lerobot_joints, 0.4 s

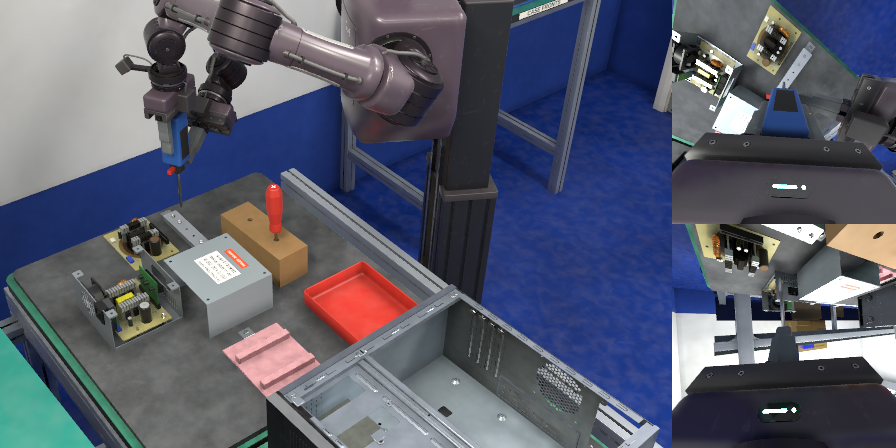R joints 78 62 -104 129 -11 -13 74, 448 -13 191, 43 75 -50, -87 50 0, 0. L joints 120 13 -112 96 -72 27 142, 467 18 248, 0 0 -100, -50 -87 0, 42. Torso joints 749. Base. Camera 389 1519 1183, -12 -78 -61, -99 14 2
{"right_j1.pos": 77.6, "right_j2.pos": 62.4, "right_j3.pos": -103.7, "right_j4.pos": 128.5, "right_j5.pos": -11.2, "right_j6.pos": -13.3, "right_j7.pos": 74.2, "right_grip.pos": 0, "left_j1.pos": 120.3, "left_j2.pos": 12.8, "left_j3.pos": -112.2, "left_j4.pos": 95.9, "left_j5.pos": -72.2, "left_j6.pos": 27.5, "left_j7.pos": 141.6, "left_grip.pos": 38, "t1.pos": 749.3, "forward.pos": 0.0, "left.pos": 0.0, "turn_left.pos": 0.0}

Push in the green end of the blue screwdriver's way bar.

{"right_j1.pos": 77.0, "right_j2.pos": 67.4, "right_j3.pos": -104.1, "right_j4.pos": 131.1, "right_j5.pos": -10.9, "right_j6.pos": -11.4, "right_j7.pos": 72.0, "right_grip.pos": 1, "left_j1.pos": 120.4, "left_j2.pos": 12.9, "left_j3.pos": -112.1, "left_j4.pos": 95.9, "left_j5.pos": -72.2, "left_j6.pos": 27.6, "left_j7.pos": 141.5, "left_grip.pos": 29, "t1.pos": 749.4, "forward.pos": -0.1, "left.pos": 0.2, "turn_left.pos": 0.0}
